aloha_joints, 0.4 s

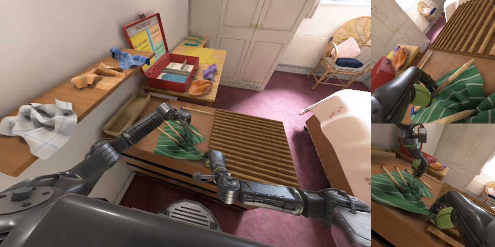R joints 41 36 -95 124 -19 -76 103, 373 -28 727, 29 28 -91, 95 2 31, 0, tips 15 45 122, 21 56 125, 4 56 124, -13 52 122, -28 54 109. L joints 38 27 -44 89 38 -61 6, 557 115 735, 5 1 -100, -84 54 -4, 6, tips 16 -36 125, 22 -58 126, 4 -56 125, -13 -51 121, -28 -52 109. Torso joints 351. Base. Head 12 50. Camera 97 16 1315, 63 13 -77, 21 -98 0
[0.662, 0.473, -0.773, 1.549, 0.661, -1.065, 0.112, 0.06, 0.016, -0.036, 0.125, 0.022, -0.058, 0.126, 0.004, -0.056, 0.125, -0.013, -0.051, 0.121, -0.028, -0.052, 0.109, 0.713, 0.630, -1.652, 2.169, -0.331, -1.325, 1.805, 0.00, 0.015, 0.045, 0.122, 0.021, 0.056, 0.125, 0.004, 0.056, 0.124, -0.013, 0.052, 0.122, -0.028, 0.054, 0.109, 0.351, 0.000, 0.000, 0.000, 0.208, 0.872]

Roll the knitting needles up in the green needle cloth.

[0.674, 0.473, -0.770, 1.550, 0.669, -1.078, 0.110, 0.00, 0.016, -0.050, 0.120, 0.021, -0.049, 0.123, 0.005, -0.054, 0.124, -0.013, -0.051, 0.121, -0.028, -0.052, 0.109, 0.712, 0.630, -1.652, 2.169, -0.331, -1.325, 1.805, 0.00, 0.017, 0.055, 0.118, 0.020, 0.048, 0.122, 0.004, 0.054, 0.123, -0.013, 0.052, 0.122, -0.028, 0.054, 0.109, 0.351, 0.000, 0.000, 0.000, 0.206, 0.872]
